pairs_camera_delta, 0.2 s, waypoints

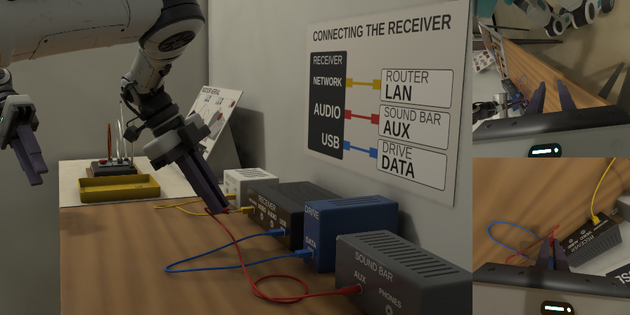R -33 88 960, 52 84 16, 50 -45 74, 10. L -413 34 1073, 50 78 -37, -50 61 62, 30. Camera 338, 0 -98 -18

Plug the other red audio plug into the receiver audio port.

R: position x=+17 y=-2 z=+9 rotation rx=+1.5 ry=-16.7 rz=-3.0 grip=-10 | L: position x=+0 y=+0 z=+0 rotation rx=+0.0 ry=+0.0 rz=+0.1
